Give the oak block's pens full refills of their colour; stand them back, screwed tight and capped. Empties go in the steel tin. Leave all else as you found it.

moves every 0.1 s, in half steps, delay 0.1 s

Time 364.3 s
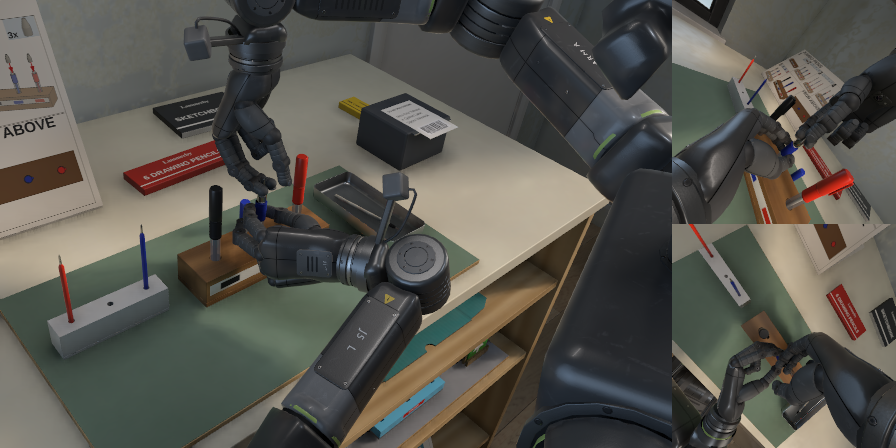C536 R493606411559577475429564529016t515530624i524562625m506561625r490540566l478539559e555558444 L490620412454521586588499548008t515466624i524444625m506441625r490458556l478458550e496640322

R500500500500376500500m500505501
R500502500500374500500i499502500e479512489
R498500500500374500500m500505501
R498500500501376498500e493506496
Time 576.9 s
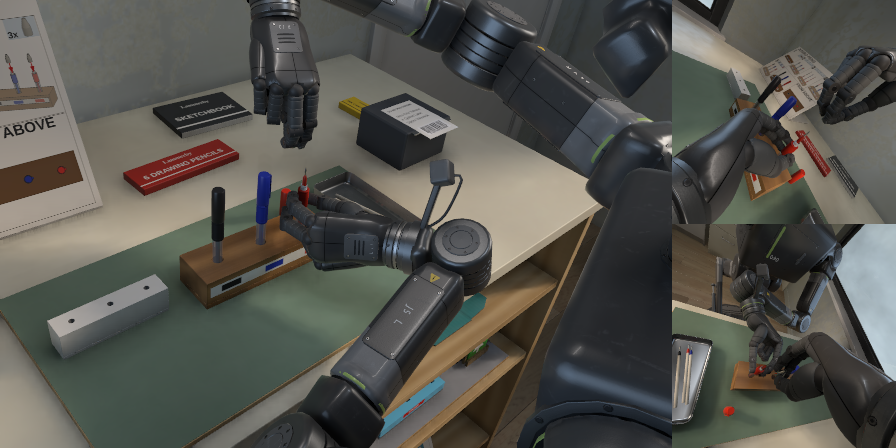C536 R499598424500600501537501407002t515538623i524556625m506554625r490542556l478542551e558571449 L503620421453521586588500548009t515465624i524441625m506441625r490457556l478458551e507639333

R514542490500480498500e500504502
R505546495e501514504
R501538498
R501526498
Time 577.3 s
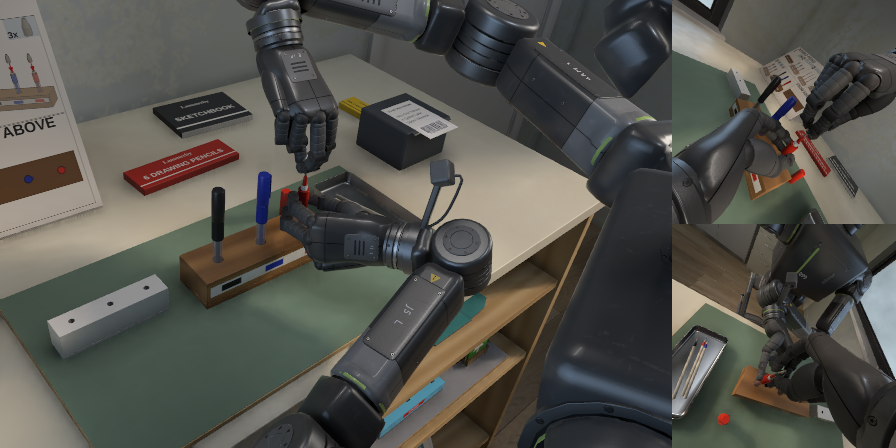C536 R502605422500600500554500416002t515538623i524556625m506554625r490543555l478542551e559570449 L503620421453521586588500548009t515465624i524441625m506441625r490457556l478458551e507639333

R501512498
hold
hold
hold
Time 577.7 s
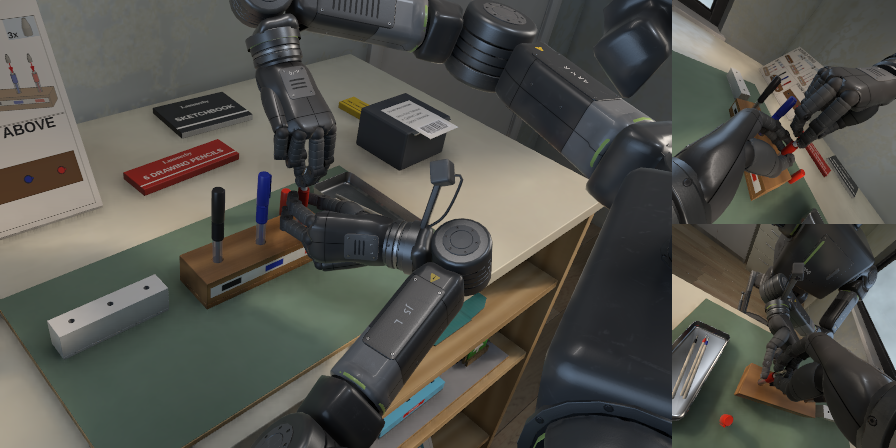C536 R502609422501600500554500416002t515538623i524556625m506554625r490543555l478542551e559572450 L503620421453521586588500548009t515465624i524441625m506441625r490457556l478458551e507639333

hold
R499498496
R499498496500502500500
R499500496500504500500
R499500496
R502500493500504502500
R505500495502504501500
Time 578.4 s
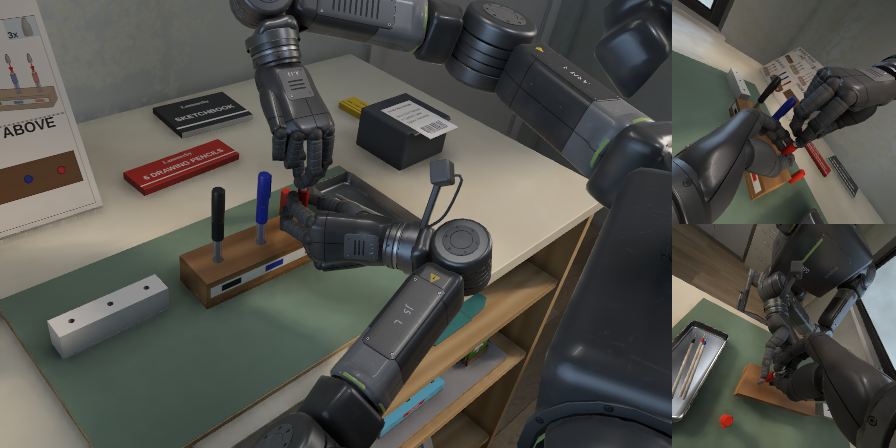C536 R502610422501600500552500415002t515538623i524556625m506554625r490543555l478542551e559572450 L503620421453521586588500548009t515465624i524441625m506441625r490457556l478458551e507639333

R506500499502504500500
R504498501500504500500
R502498501500504500500
R502498501500504500500
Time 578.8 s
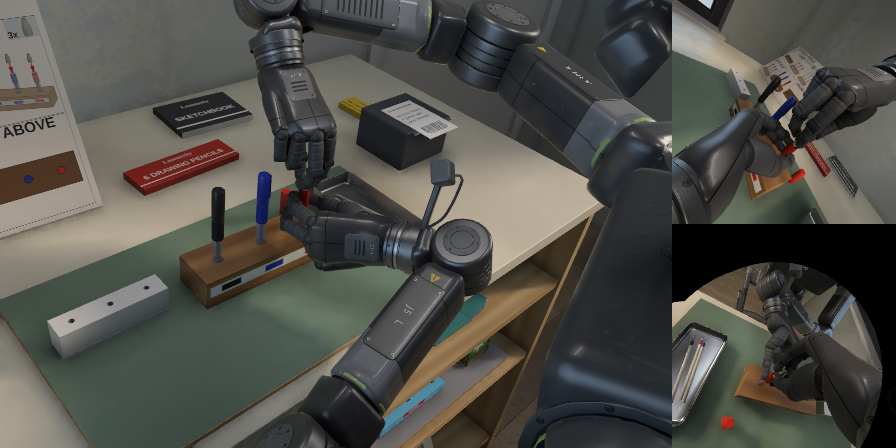C536 R503610421500600501550500413002t515538623i524555625m506554625r490543555l478542551e561572451 L503620421453521586588500548009t515465624i524441625m506441625r490457556l478458551e507639333

R500498500
R498500500500504500500
R496500499
R498500499500504500500
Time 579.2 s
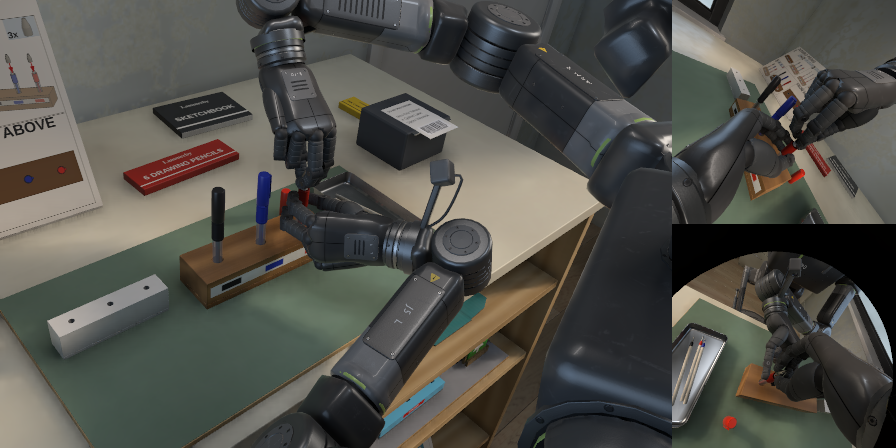C536 R502610422500600500548500412002t515538623i524556625m506554625r490543555l478542551e561573451 L503620421453521586588500548009t515465625i524441625m506441625r490457556l478458551e507639333

R497498497
R499498494500504500500
R500498494
R502500493500504500500
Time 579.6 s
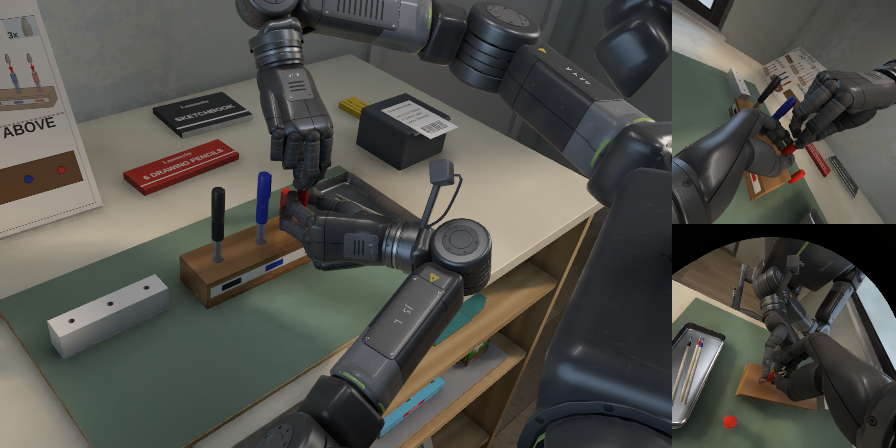C536 R502611422500600500546500411001t515538623i524556625m506554625r490543555l478542551e561573451 L503620421453521586588500548009t515465624i524441625m506441625r490457556l478458551e507639333

R503500495i497491497
R503500497500504500500
hold
R502500500500504500500
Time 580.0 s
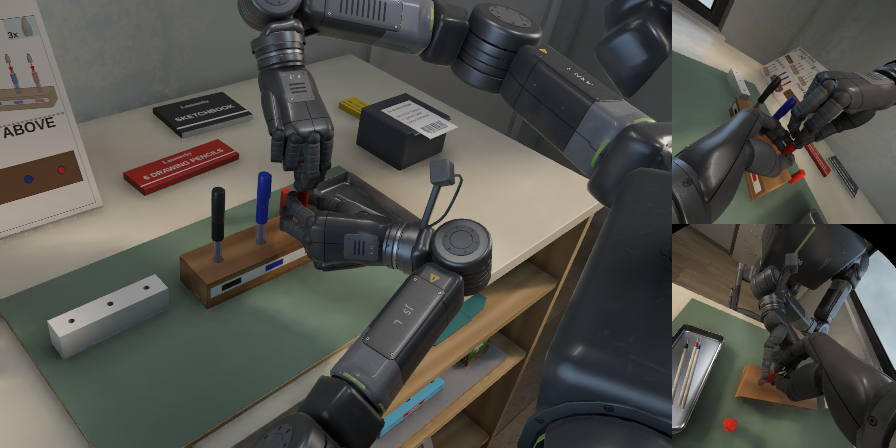C536 R502611422501600500544500410002t515538624i524555625m506554625r490543555l478542551e562573452 L503620421453521586588500548009t515465624i524441625m506441625r490457556l478458551e507639333

hold
R500498498502504500500
hold
Lt501482494m500510495
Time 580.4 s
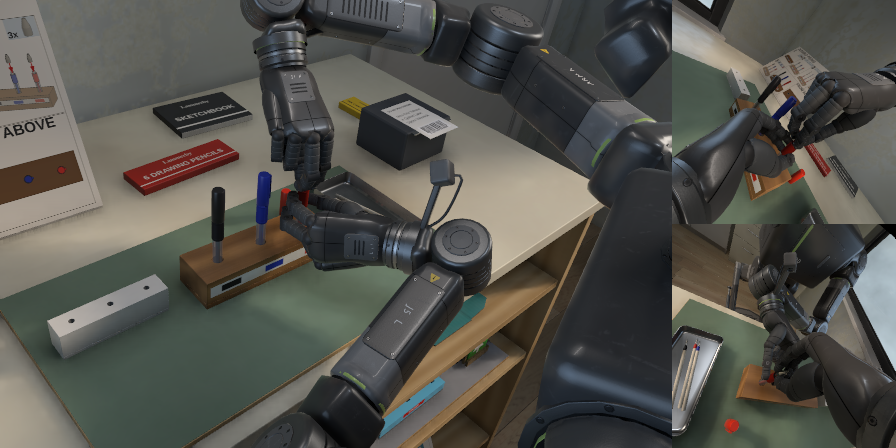C536 R502611422501600500542500409002t515538624i523555626m506554625r490543555l478542551e562573452 L503620421453521586588500548009t515465624i524441625m506441625r490457556l478458551e507639333

hold
hold
R501500498500506502500
R501500498500526502500
R502498500500548502500
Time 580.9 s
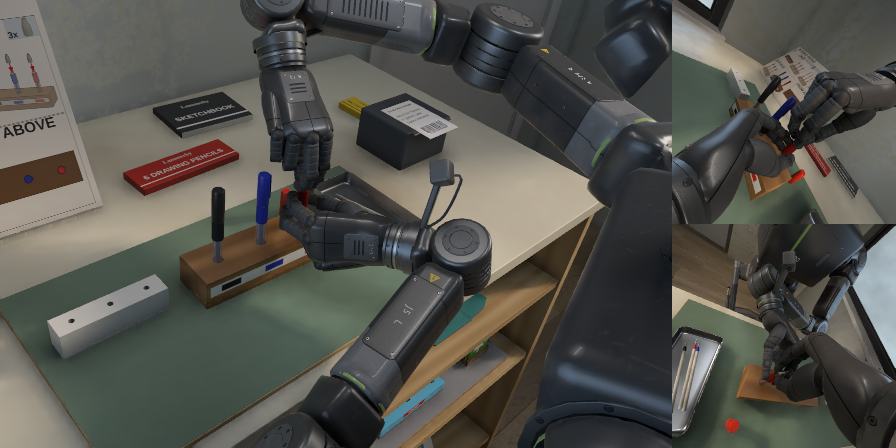C536 R502611422501600501540500408002t515538624i523555626m506554625r490543555l478542551e563573452 L503620421453521586588500548009t515465625i524441625m507441625r490457556l478458551e507639333

R502498500500568500500
R501500498500582500500
R501498498500592502500
R501498498500596502500m501498499
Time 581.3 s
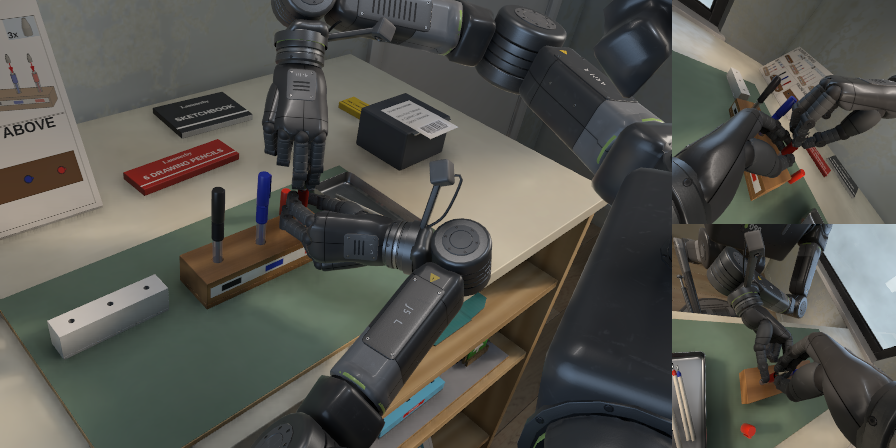C536 R503611422501600501497501400002t515538624i523555626m506554625r490543555l478542551e573574457 L503620421453521586588500548009t515465625i524441625m507441625r490457556l478458551e507639333

R501498498500598502500
R501498496500600502500
R501498496500600502500
R501498496499600502500
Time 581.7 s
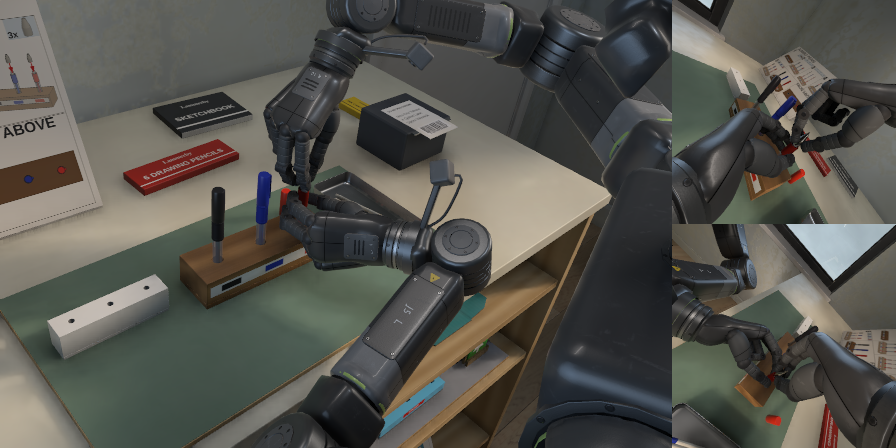C536 R503611422501600501434501425002t515537624i523555626m507554624r490543555l478542551e589574460 L503620421453521586588500548009t515465625i524441625m507441625r490457556l478458551e507639333

R501498496498600500500
R501500496500600500500m500499500
R501500496500602500500
R499498496500602502500 Lt502481493
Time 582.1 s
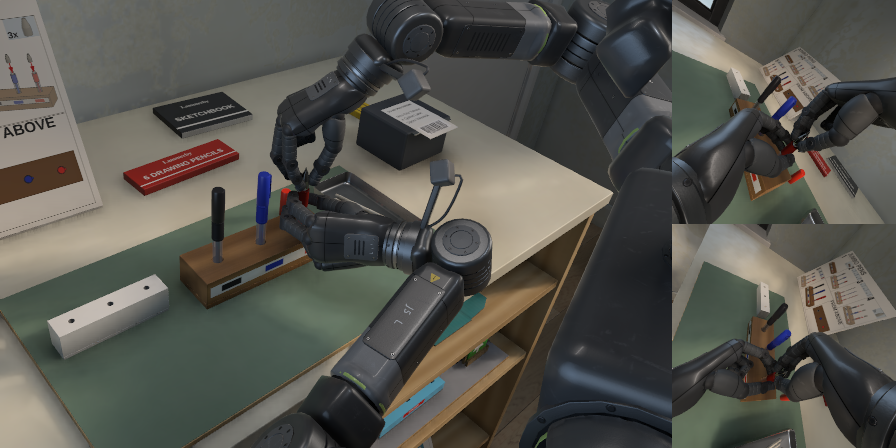C536 R503611422501600500401501484002t515537624i523555626m507554624r490543555l478542551e596570460 L503620421453521586588500548009t515465625i524441625m507441625r490457556l478458551e507639333

R499500496500600500500
R499500496502600500500
R499500496502602500500
R499498496502602500500
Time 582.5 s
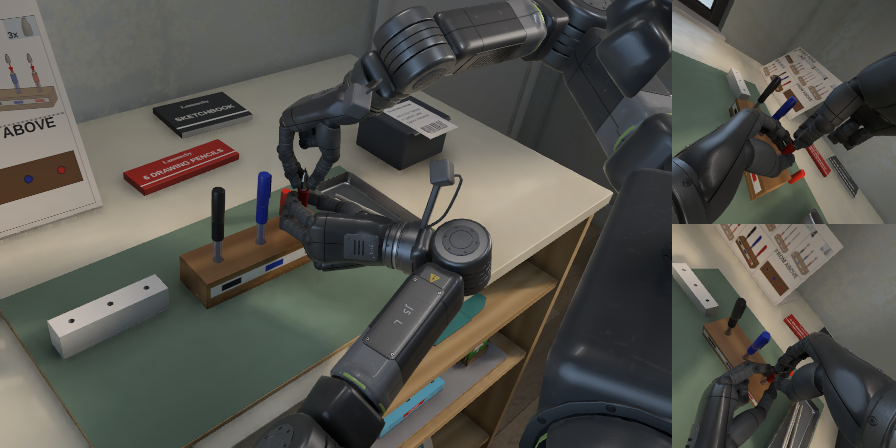C536 R503611421500600500414500552002t515537624i523555625m507554625r490543555l478542551e586565458 L503620421453521586588500548009t515465625i524441625m507441625r490457556l478458551e507639333

R500498498501602498500
R500500498501602498500
R499500496501602498500
R501500496500602498500
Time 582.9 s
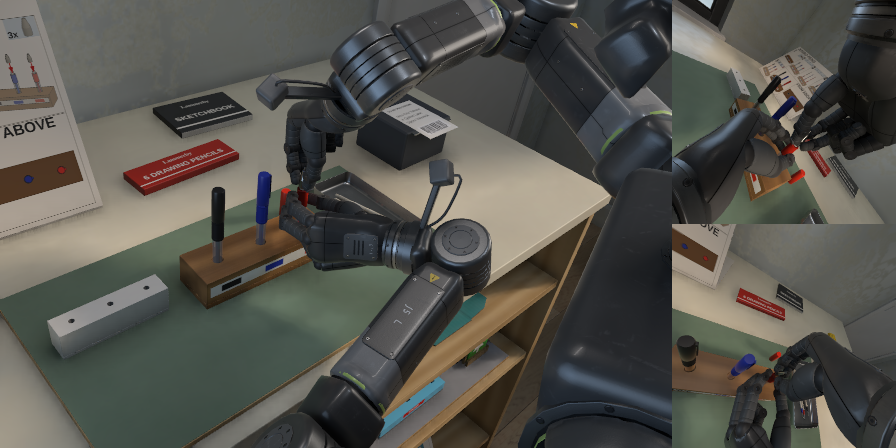C536 R503611421499600500469500595002t514537624i523555625m507554625r490543555l478542551e567561452 L503620421453521586588500548009t515465625i524441625m507441625r490457556l478458551e507639333

R501500496500600498500
R501498498501600498500
R501498498501586498500
R499498496500552498500t504510497m500498499
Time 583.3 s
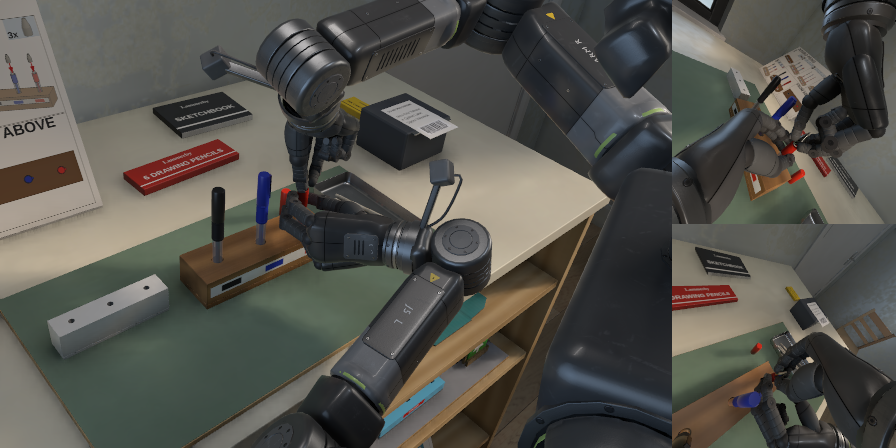C536 R503611421499600500538500593002t514537624i523555625m507555625r490543555l478542551e555554442 L503620421453521586588500548009t515465625i524441625m507441625r490457556l478458551e507639333

hold
R501498498
hold
Rt503509497i499494497e501490496
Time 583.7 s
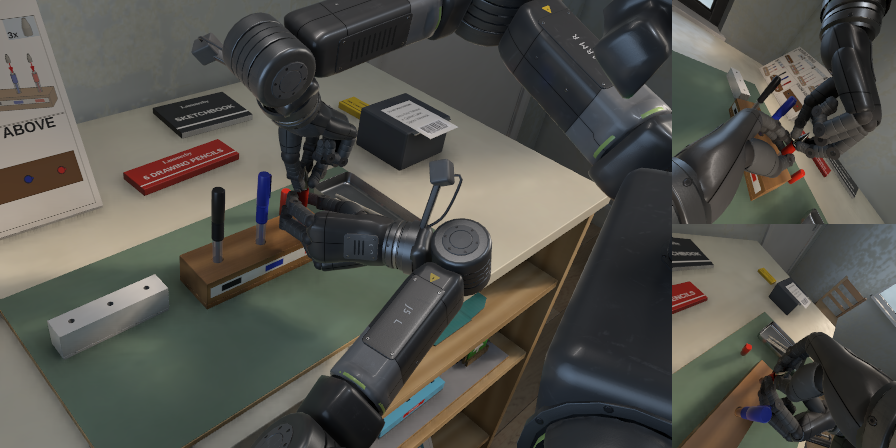C536 R502611421500600500558500582003t515537624i523555625m507555625r490543555l478542551e553552439 L503620421453521586588500548009t515465625i524441625m507441625r490457556l478458551e507639333

Rt501504499i499497499m500499500
Rt500499500i500501500m500501500e502484493
R501486496e503476489
R501472496t500498500i500502500m500502500e508462483
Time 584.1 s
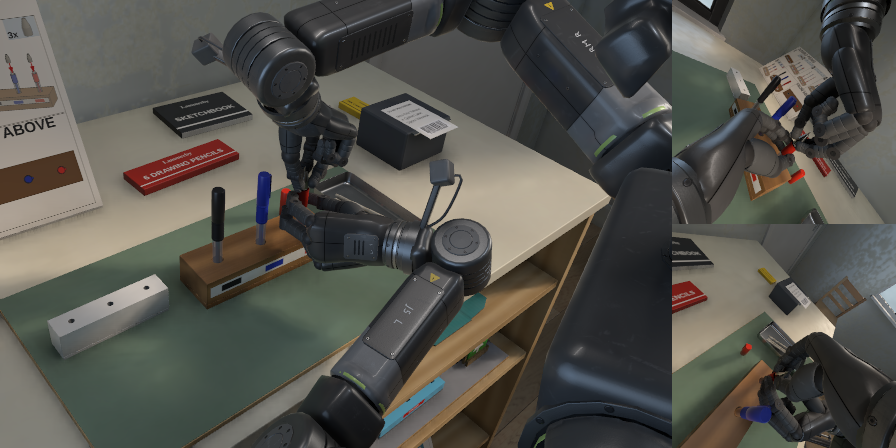C536 R503611421500600500558500582004t515536624i524556625m507555625r490543555l478542551e553550438 L503620421453521586588500548009t515465625i524441625m507441625r490457556l478458551e507639333

R501464498t500498500i500502500m500503500e510458481
R501466498500498502500t500496500i500505500m500505500e513454478
R501474498493462504500i500506500m500506500r500499502l500499501e537442484
R501482498483418506500r500498506l501498505e569454514
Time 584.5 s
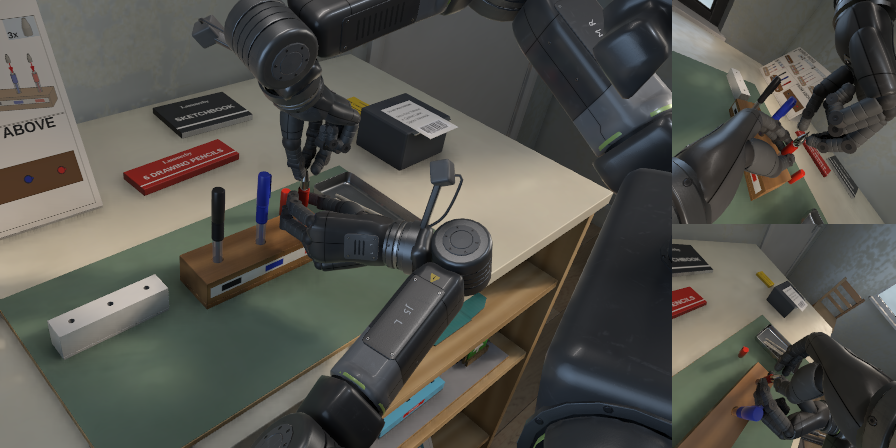C536 R503606421500600500557500582010t514533624i524558625m507559625r490543555l478542551e555541435 L503620421453521586588500548009t515465625i524441625m507441625r490457556l478458551e507639333

R503488497477388506500t501498500r500498504l500498504e588488546
R503496497474382502500m500501500r500498506l501499506e587530569
R501498498475380498500r500499505
R501496498478380493500l501499504
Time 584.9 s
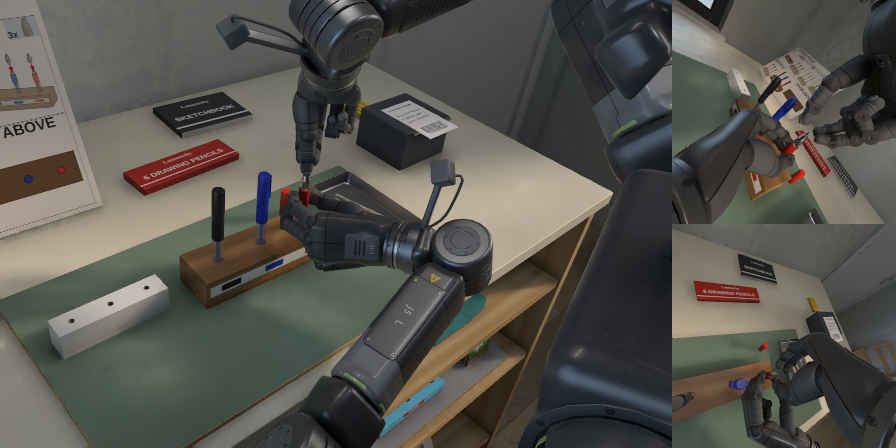C536 R503604420502599485493515599017t515531624i524563625m507563625r490541561l478540555e570538442 L503620421453521586588500548009t515465625i524441625m507441625r490457556l478458551e507639333

R503496497480380486500l500500502
R503496497482380484500r500500502
R502498500485380481500e507538519
R502498501490380478500
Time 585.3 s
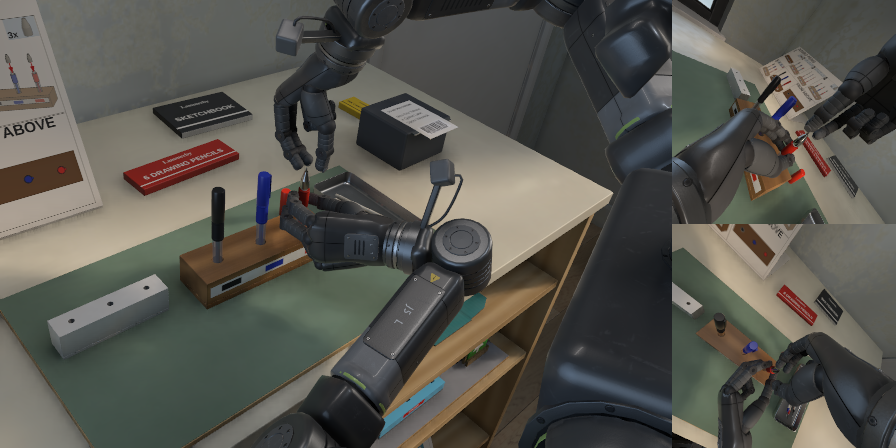C536 R504603420526595481425532558018t515530624i524563625m507563625r490540565l478539559e581549452 L503620421453521586588500548009t515465625i524441625m507441625r490457556l478458551e507639333

R500496500496378476500
R500496500500378475500e455516493 Lt503481494
R500496500506380476500
R500494500511380477500e450498480
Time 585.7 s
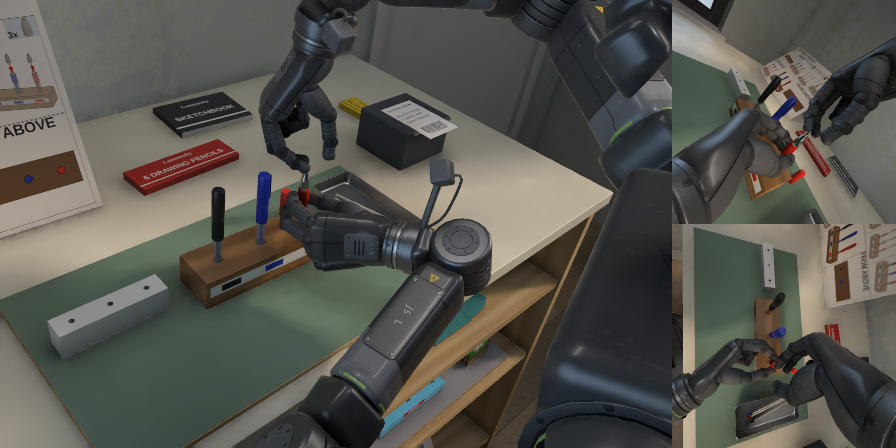C536 R505603422546588509413547483018t515530624i524563625m507563625r490540566l478539559e575554452 L503620421453521586588500548009t516465625i524441625m507441625r490457556l478458551e507639333

R500494500515378480500e453492477
R498492500519380485500
R498494499515380492500e481498490
R498498499507380496500
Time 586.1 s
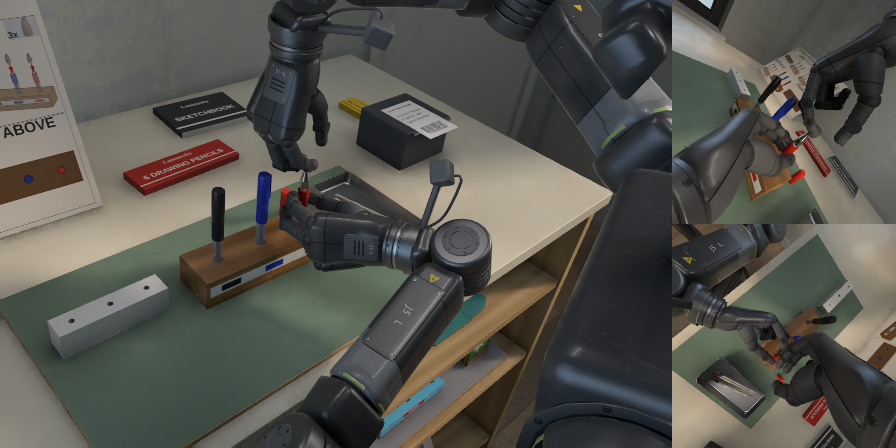C536 R504602424531579553460562432018t515530624i524563625m507563625r490540566l478539559e566553448 L503620421453521586588500548009t516465625i524441625m507441625r490457556l478458551e507639333

R498498499502380500500
R497500497500380500500e516518515
R497498497500380500500
R497498495500382500500
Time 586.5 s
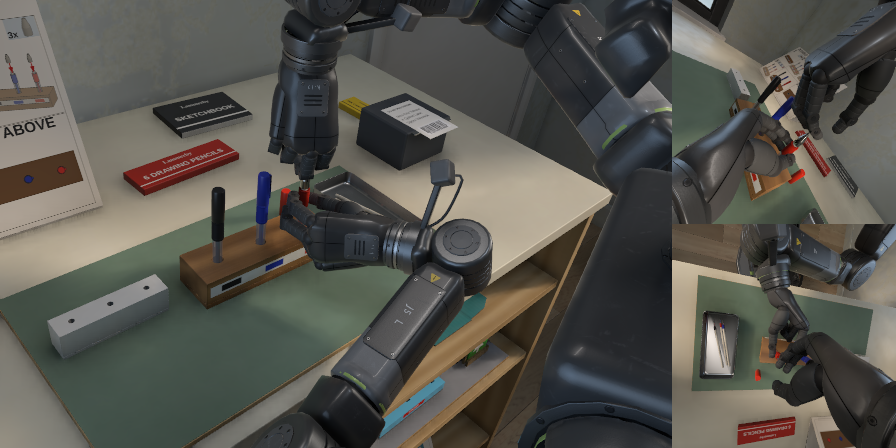C536 R501602425480577561524564427018t515530624i524563625m507563625r490540566l478539559e567555450 L503620421453521586588500548009t516465625i524441625m507441625r490457556l478458551e507639333

R499508494500380498500e525524518
R499520494502382500500e530526519
R499524496502418500500
R499520496
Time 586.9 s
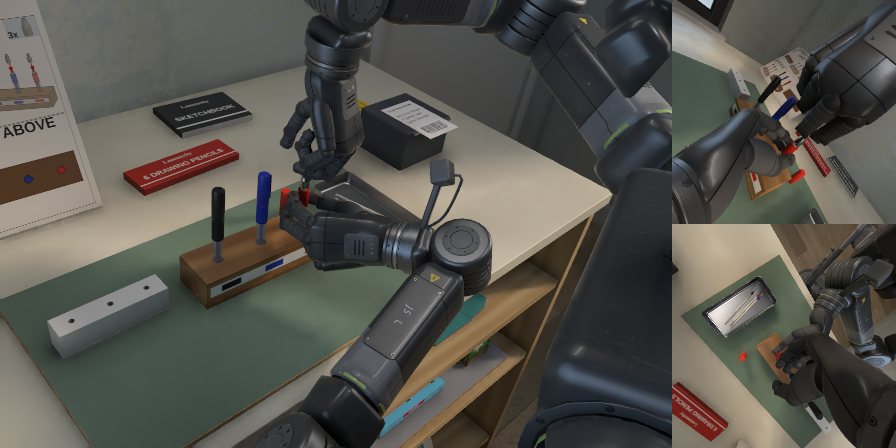C536 R499604423441577526570564469018t515530624i524563625m507563625r490540566l478539559e572560453 L503620421453521586588500548009t516465625i524441625m507441625r490457556l478458551e507639333

R499512496500528498500
R500506498500578500500m500502501
R502502500500608500500e476480485
R502500501500616500500i500503501
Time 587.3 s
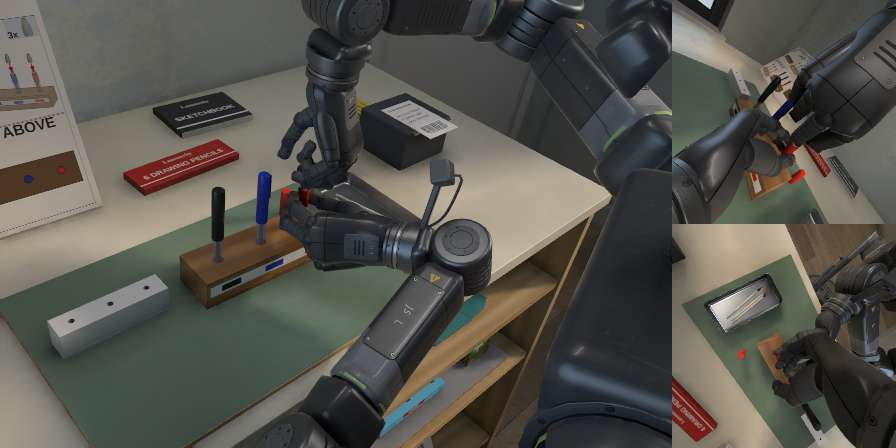C536 R499606423444577531567564463016t515530624i524561625m506561624r490540566l478539559e571561453 L503620420453521586588500548009t516465625i524441625m507441625r490457556l478458551e507639333

R502500501500618500500i500504501m500503502
R502500501500618500500i500504501e478486487 Lt502480493m499508497
R504500499502618501500i500505500m501503501
R504500499502618501500i500505501e486484487
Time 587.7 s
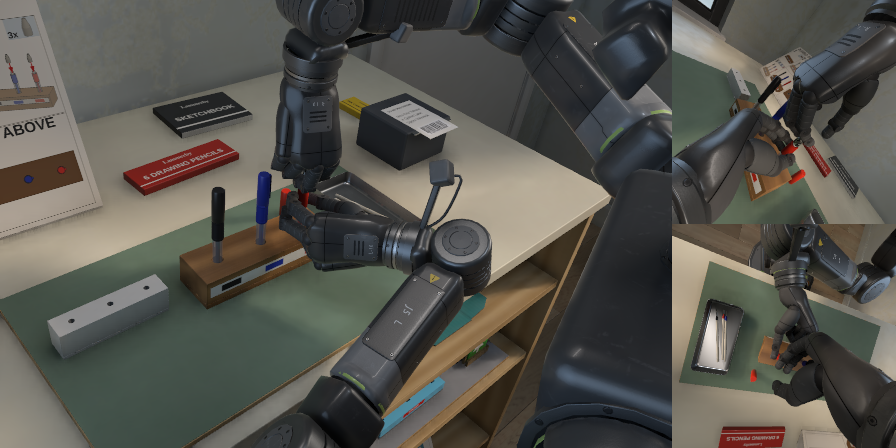C536 R501606425483577561521564426017t515530624i524561625m506563626r490540566l478539559e566558450 L503620421453521586588500548009t516465625i524441625m507441625r490457556l478458551e507639333

R503500497500618500500
R503500497500618500500i500505501e494490493
R503502497502616500500m501502501
R505500495502618501500e503488497
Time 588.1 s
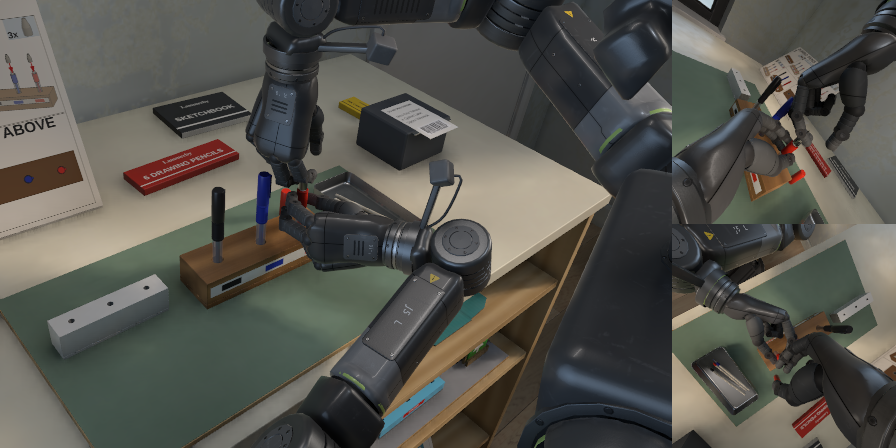C536 R504606425533577555461564434018t515530624i524563625m506563625r490540566l478539559e564555448 L503620420453521586588500548009t516464625i524441625m506441625r490457556l478458551e507639333

R502502493502618501500
R503500495500618502500e513490503
R501500496500618500500i500505502
R501500496500618500500
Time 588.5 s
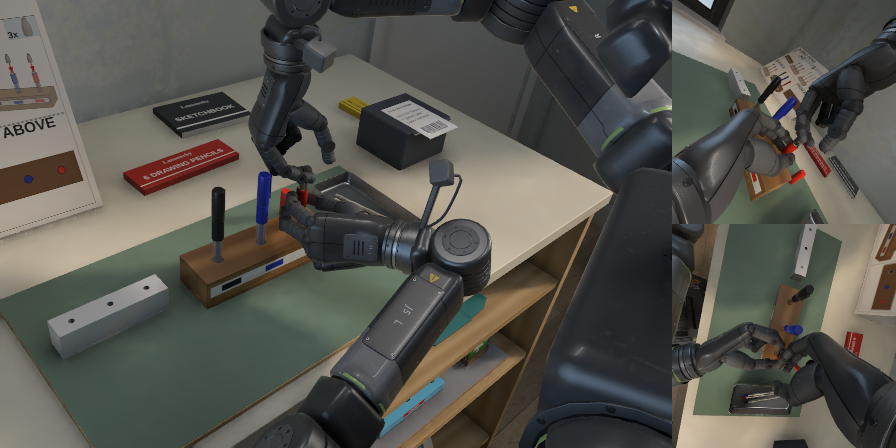C536 R506606422563577514425564483017t515530624i524562625m506563625r490540566l478539559e566553448 L503620421453521586588500548009t516464625i524440625m506441625r490457556l478458551e507639333

R500500494500616500500m501503500 Lt501482493i498511496m500510496
R499500494502616500500
R499502494502618500500e531488507
R499500494500618500500
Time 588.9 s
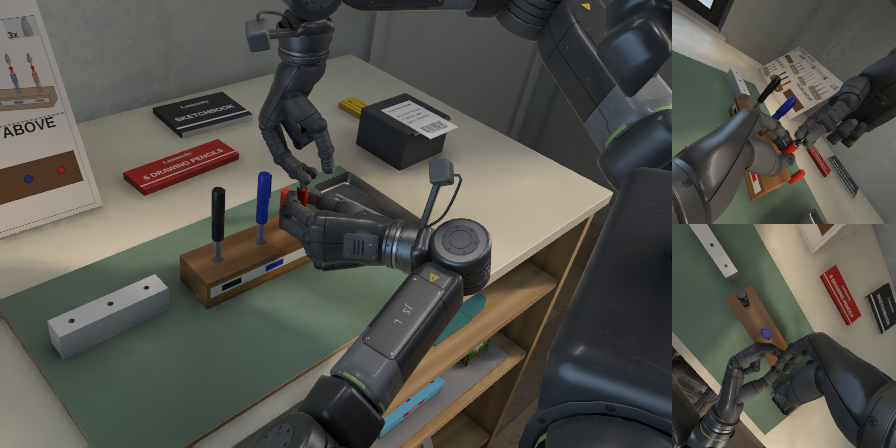C536 R506606420553577464436564542018t515530624i524563626m506563625r490540566l478539559e571552450 L503620421453521586588500548009t516464625i524440625m507441625r490457556l478458551e507638333

R497500495500618500500e532482502
R497500497500618500500i500505500m501502501
R495500497500618500500
R496500499500618500500e524478496
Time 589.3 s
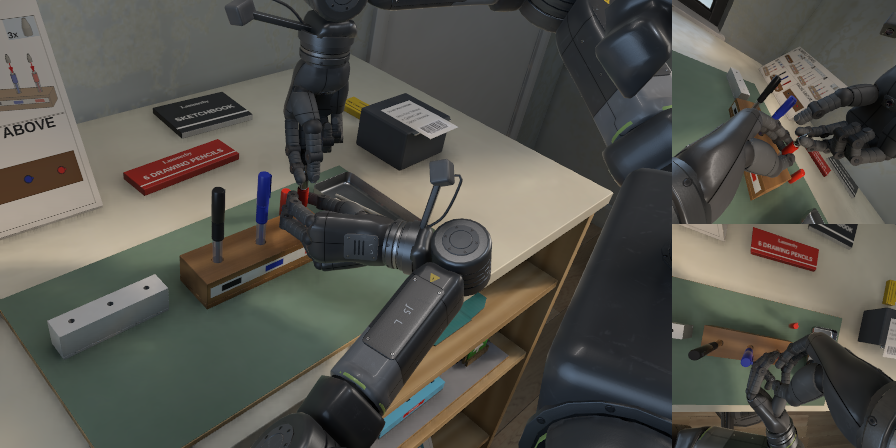C536 R503606418504577436494564577018t515530624i524563625m506564625r490540566l478539559e579548451 L503620421453521586588500548009t516465625i524441625m507441625r490457556l478458551e507639333

R496502499500618498500
R498500499500614498500m501501501e511470487
R498500499500580500500
R500500500500538500500
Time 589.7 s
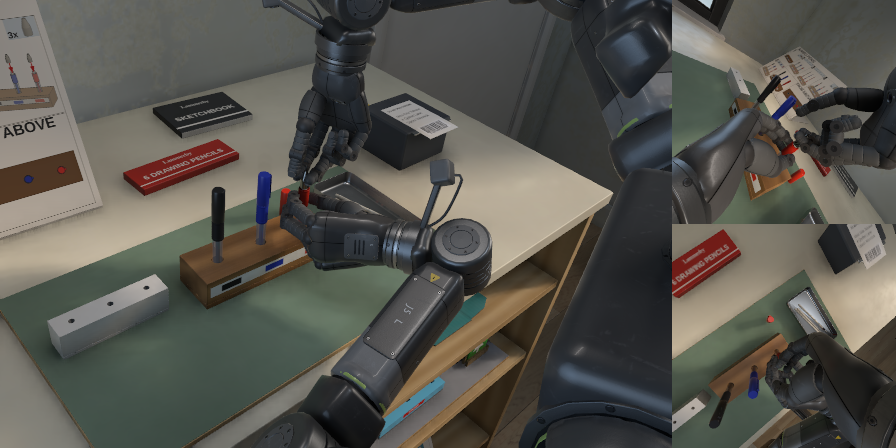C536 R501606418462577448545564562018t515530624i524563625m506564625r490540566l478539559e582544449 L503620421453521586588500548009t515465625i524441625m507441625r490457556l478458551e507639333

R500502500m500500501
Ri499505501
Lt503480493i498509497m499508496
R500496498m501501501
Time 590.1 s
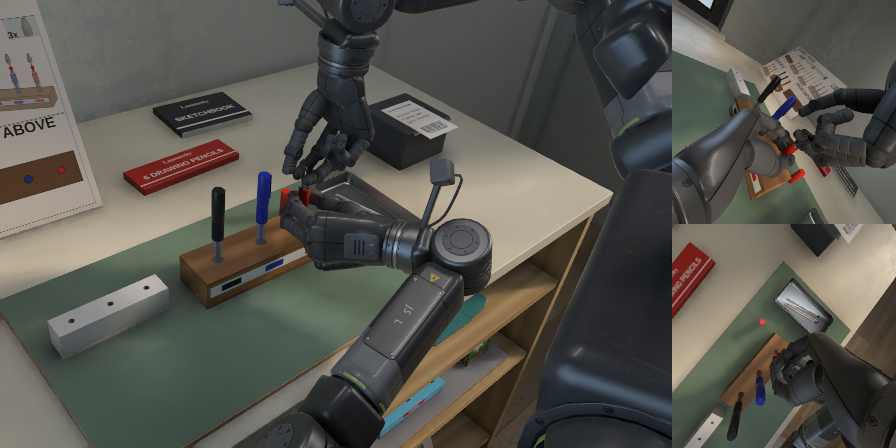C536 R500606419454577455554564554018t515530624i524563625m506563626r490540566l478539559e582543449 L503620421453521586588500548009t515465625i524442625m507441625r490457556l478458551e507639333

R501488498
R501478498
R501476498i500503501m501499499
R501480498500484500500i500501501
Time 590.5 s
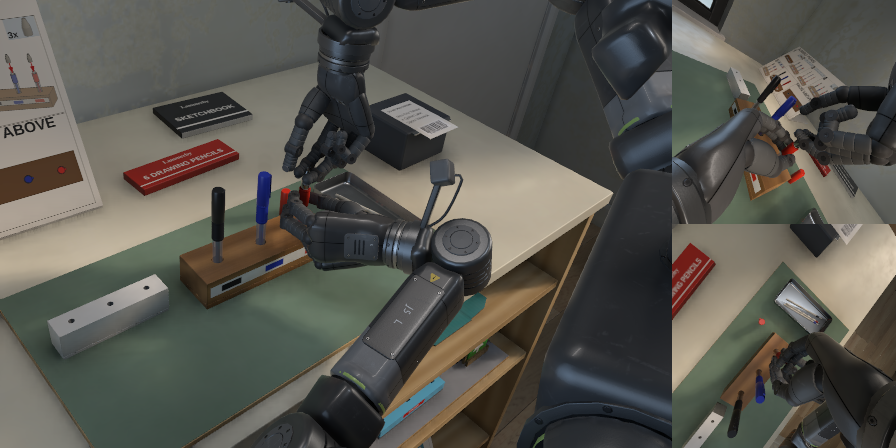C536 R500605419455577455555564554021t515530624i524567626m506565627r490540566l478539559e582542449 L503620421453521586588500548009t516465625i524442625m507441625r490457556l478458551e507639333

R501490498500442500500i500499500
R502496500500406500500i500496499m500499499e490522511
R502498500500390500500i500496499
R503498497500386500500i500497499
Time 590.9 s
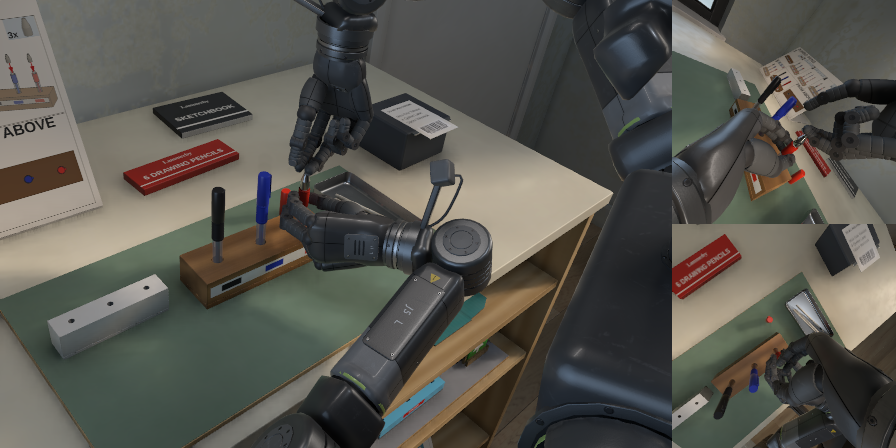C536 R501602418473577442533564569020t515530624i523567626m507564626r490540566l478539559e581544450 L503620421453521586588500548009t516465625i524442625m507441625r490457556l478458551e507639333

R505500495500386500500e476522504
R503500497500384500500
R504498499500384500500
R504498499500384500500e466514494
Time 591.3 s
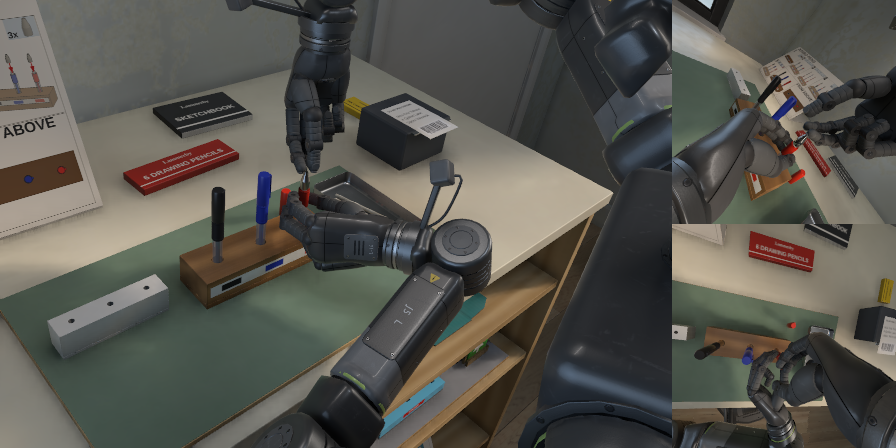C536 R504602418529576442466565568018t515530624i523564625m507563625r490540566l478539559e574550450 L503620421453521586588500548009t516465625i524442625m507441625r490457556l478458551e507639333

R502498500500386502500
R502498500500386502500
R502498501500386500500e471512493
R502500500500386500500
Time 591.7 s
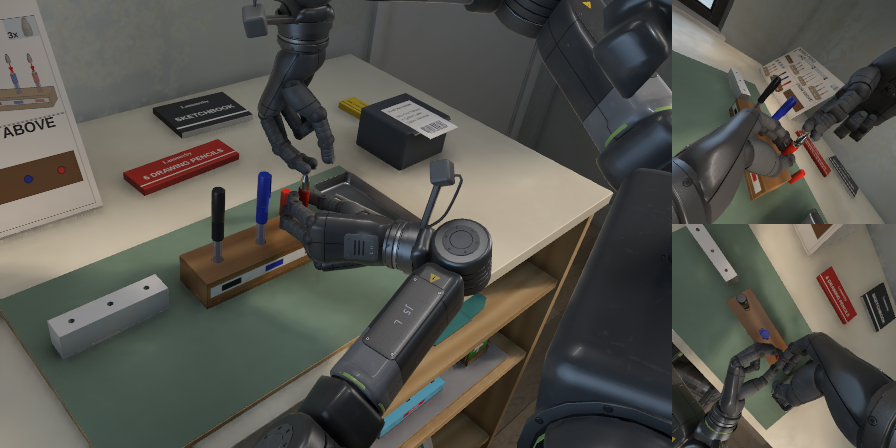C536 R506602420559577475429564530018t515530624i523564625m507563625r490540566l478539559e569552449 L503620421453521586588500548009t516465625i524442625m507441625r490457556l478458551e507639333

R500498500500384500500
R500498500500384500500e484508496
R498498500500386500500
R498498500500384500500
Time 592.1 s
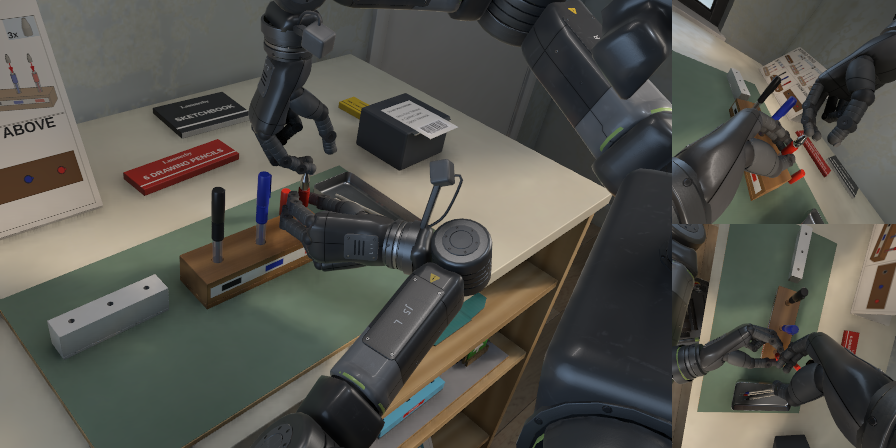C536 R505603423556577531433564463018t515530624i523564625m507563625r490540566l478539559e564554448 L503620421453521586588500548009t516465625i524442625m507441625r490457556l478458551e507639333

R498500499500386500500e497512503
R498498499500386500500
R498498499500386500500e508510508
R498498499500386498500
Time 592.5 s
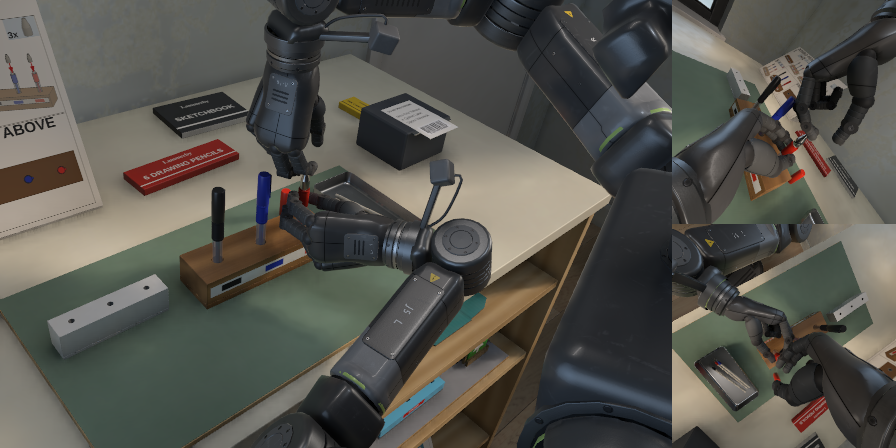C536 R503603424522577560473564428018t515530624i523564625m507563625r490540566l478539559e564556448 L503620421453521586588500548009t516465625i524442625m507441625r490457556l478458551e507639333

R497498497500386500500
R499500496500386500500e522514515
R499500496500386500500
R499500494500384500500
